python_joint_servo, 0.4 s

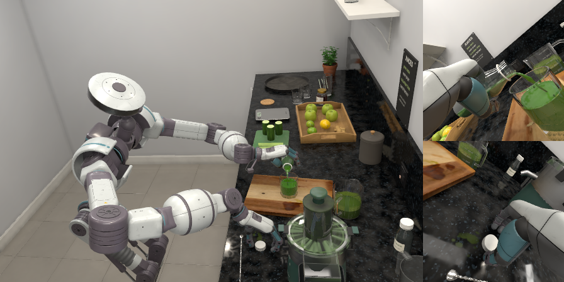R joints 139 64 -121 114 -123 56 -112, 739 -323 20, 0 0 -100, 100 -8 0, 64, tips 22 16 153, 30 100 155, 6 100 154. L joints 88 35 -64 110 -10 -79 68, 874 98 113, 68 17 -71, -72 -4 -69, 5, tips 21 -41 152, 29 -72 153, 6 -62 153. Torso joints 408. Camera 835 -1413 1091, -19 86 -48, 98 16 -11
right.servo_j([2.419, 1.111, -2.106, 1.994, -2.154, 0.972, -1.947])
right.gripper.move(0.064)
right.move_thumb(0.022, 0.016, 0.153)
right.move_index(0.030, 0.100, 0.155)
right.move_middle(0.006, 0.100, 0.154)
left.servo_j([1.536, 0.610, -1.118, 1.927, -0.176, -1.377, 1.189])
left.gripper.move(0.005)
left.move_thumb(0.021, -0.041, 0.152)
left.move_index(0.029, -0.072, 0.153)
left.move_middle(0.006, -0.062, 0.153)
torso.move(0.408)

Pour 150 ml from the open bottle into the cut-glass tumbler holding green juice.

right.servo_j([2.419, 1.111, -2.106, 1.995, -2.154, 0.974, -1.946])
left.servo_j([1.477, 0.608, -1.052, 1.933, -0.157, -1.335, 1.319])
left.gripper.move(0.000)
left.move_thumb(0.023, -0.053, 0.149)
left.move_index(0.030, -0.068, 0.152)
left.move_middle(0.006, -0.061, 0.153)
